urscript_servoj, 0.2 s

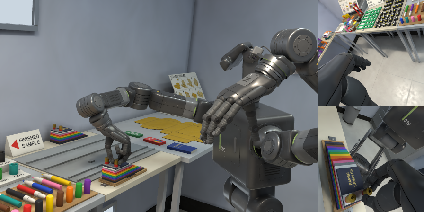R joints 107 17 -98 65 131 -113 -125, 474 -103 92, -1 0 -100, -100 4 1, 10, tips 15 32 125, 24 56 126, 6 58 125, -10 40 66, -21 39 60. L joints 20 112 23 88 110 -88 7, 381 495 354, 0 0 -100, -100 0 0, 96, tips 15 12 123, 21 -106 124, 4 -106 125, -13 -107 122, -28 -104 102. Torso joints 212. Base. Camera 788 1195 556, -32 -93 -19, -95 31 10
servoj([1.8640, 0.3038, -1.7155, 1.1395, 2.2793, -1.9649, -2.1788]) # right
rq_move(227) # right
set_thumb([0.015, 0.032, 0.125]) # right
set_index([0.024, 0.056, 0.126]) # right
set_middle([0.006, 0.058, 0.125]) # right
set_ring([-0.010, 0.040, 0.066]) # right
set_little([-0.021, 0.039, 0.060]) # right
servoj([0.3457, 1.9618, 0.4082, 1.5312, 1.9272, -1.5439, 0.1146]) # left
rq_move(0) # left
set_thumb([0.015, 0.012, 0.123]) # left
set_index([0.021, -0.106, 0.124]) # left
set_middle([0.004, -0.106, 0.125]) # left
set_ring([-0.013, -0.107, 0.122]) # left
set_little([-0.028, -0.104, 0.102]) # left
set_torso([0.212])
set_base([0.000, 0.000, 0.0000])

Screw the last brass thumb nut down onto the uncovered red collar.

servoj([1.8770, 0.4029, -1.7272, 1.2084, 2.3725, -1.7834, -1.8849]) # right
rq_move(255) # right
set_thumb([0.016, 0.037, 0.123]) # right
set_index([0.023, 0.056, 0.124]) # right
set_middle([0.006, 0.054, 0.124]) # right
set_ring([-0.010, 0.040, 0.063]) # right
set_little([-0.021, 0.039, 0.057]) # right
servoj([0.3463, 1.9629, 0.4092, 1.5287, 1.9284, -1.5452, 0.1135]) # left
